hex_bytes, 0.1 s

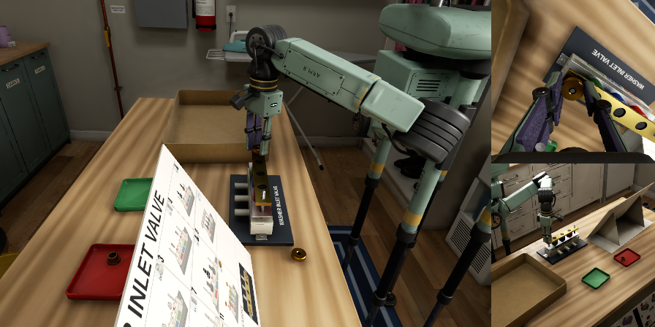R 48 374 705, -1 100 -1, 58 0 -81, 27. Base. Camera 1383, 2 52 85, 100 -4 0

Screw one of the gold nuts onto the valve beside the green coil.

8008008007FE813A8BD14800800800
